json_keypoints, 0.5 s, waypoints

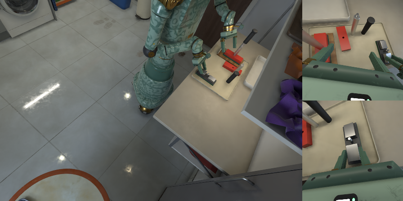R 360 -42 907, 64 15 -76, 10 -99 -11, 36. L 385 181 1007, 66 -18 -73, -26 -97 0, 110. Base. Camera 509 -954 1742, -23 46 -86, 71 68 18
{"right": {"points": [283.6, -59.5, 997.6, 357.2, -14.2, 909.8, 362.6, -69.2, 903.6]}, "left": {"points": [306.0, 202.5, 1094.8, 368.1, 118.3, 1007.1, 402.1, 243.8, 1007.1]}, "base": [0.0, 0.0, 0.000]}

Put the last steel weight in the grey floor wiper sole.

{"right": {"points": [290.4, -48.9, 997.7, 359.2, -30.3, 900.6, 361.2, -51.5, 900.3]}, "left": {"points": [306.0, 202.4, 1094.8, 368.1, 118.2, 1007.1, 402.1, 243.7, 1007.2]}, "base": [0.1, 0.1, 0.000]}
